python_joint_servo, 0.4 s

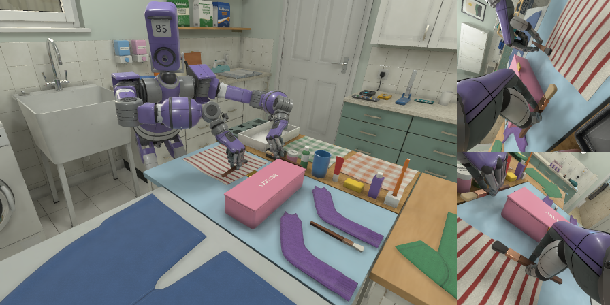R joints 127 16 -91 84 60 -65 56, 632 61 55, 3 1 -100, 94 33 3, 1, tips 15 35 124, 16 57 126, 7 44 63, -10 42 56. L joints 105 55 -59 84 95 -56 -65, 665 255 68, 50 7 -86, -25 97 -7, 2, tips 15 -35 124, 16 -60 125, 7 -44 67, -10 -41 60. Torso joints 272. Base. Camera 1348 -424 542, -76 48 -45, 52 85 3
right.servo_j([2.224, 0.272, -1.588, 1.471, 1.047, -1.139, 0.984])
right.gripper.move(0.001)
right.move_thumb(0.015, 0.035, 0.124)
right.move_index(0.016, 0.057, 0.126)
right.move_middle(0.007, 0.044, 0.063)
right.move_ring(-0.010, 0.042, 0.056)
left.servo_j([1.836, 0.965, -1.030, 1.459, 1.661, -0.972, -1.139])
left.gripper.move(0.002)
left.move_thumb(0.015, -0.035, 0.124)
left.move_index(0.016, -0.060, 0.125)
left.move_middle(0.007, -0.044, 0.067)
left.move_ring(-0.010, -0.041, 0.060)
torso.move(0.272)
base.move(0.000, 0.000, 0.000)

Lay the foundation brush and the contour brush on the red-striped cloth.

right.servo_j([2.238, 0.160, -1.630, 1.593, 0.965, -1.279, 1.287])
right.gripper.move(0.000)
right.move_thumb(0.017, 0.047, 0.121)
right.move_index(0.018, 0.045, 0.121)
right.move_middle(0.006, 0.044, 0.063)
left.servo_j([1.843, 0.998, -1.023, 1.512, 1.661, -0.982, -1.105])
left.gripper.move(0.000)
left.move_thumb(0.015, -0.040, 0.123)
left.move_index(0.016, -0.056, 0.124)
left.move_middle(0.006, -0.044, 0.067)
torso.move(0.270)
base.move(0.000, 0.000, -0.001)
